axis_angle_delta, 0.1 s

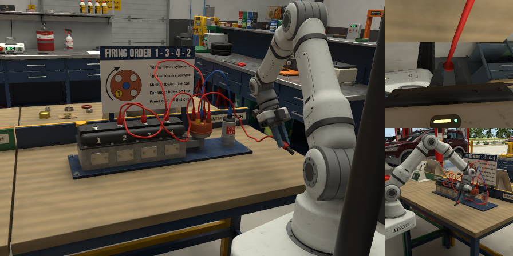R 421 -274 135, -59 -1 -81, -3 -100 3, 20. Base. Camera -302 648 559, 77 -56 -32, -58 -82 4

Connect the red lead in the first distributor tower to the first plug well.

position: 2.6 4.5 2.2; rotation: -0.02 -1.00 -0.09 5.7; gripper: 0.0
base: 0.0 0.0 0.0
